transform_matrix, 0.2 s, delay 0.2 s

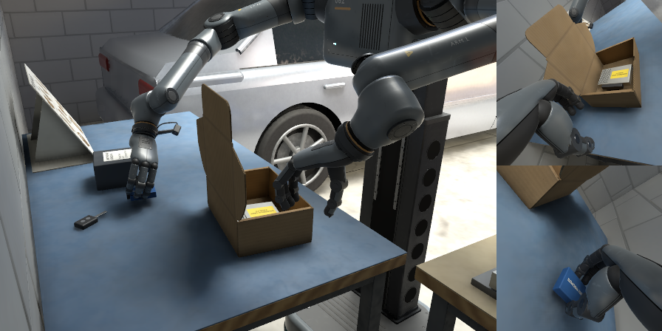R 686 -153 839, 34 -3 -94, 23 97 6, 39, tips 16 16 124, 26 70 125, 6 71 125, -14 62 121. L 528 316 960, 4 -8 -100, -46 88 -9, 51, tips 17 -13 123, 27 -81 125, 6 -81 124, -16 -81 121. Base. Camera 975 833 1306, -49 -79 -38, -85 53 -1
right matrix: -0.912 0.235 0.338 0.686 0.240 0.970 -0.027 -0.153 -0.334 0.056 -0.941 0.839; gripper: 0.039; thumb: 0.016 0.016 0.124; index: 0.026 0.070 0.125; middle: 0.006 0.071 0.125; ring: -0.014 0.062 0.121
left matrix: -0.887 -0.461 0.038 0.528 -0.462 0.883 -0.081 0.316 0.004 -0.090 -0.996 0.960; gripper: 0.051; thumb: 0.017 -0.013 0.123; index: 0.027 -0.081 0.125; middle: 0.006 -0.081 0.124; ring: -0.016 -0.081 0.121
base: 0.000 0.000 0.000

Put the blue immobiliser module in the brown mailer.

right matrix: -0.912 0.235 0.337 0.683 0.240 0.971 -0.027 -0.155 -0.334 0.056 -0.941 0.856; gripper: 0.024; thumb: 0.018 0.029 0.122; index: 0.025 0.060 0.123; middle: 0.006 0.066 0.124
left matrix: -0.887 -0.461 0.038 0.527 -0.463 0.883 -0.081 0.317 0.004 -0.090 -0.996 0.960; gripper: 0.052; index: 0.026 -0.081 0.125; ring: -0.015 -0.081 0.121
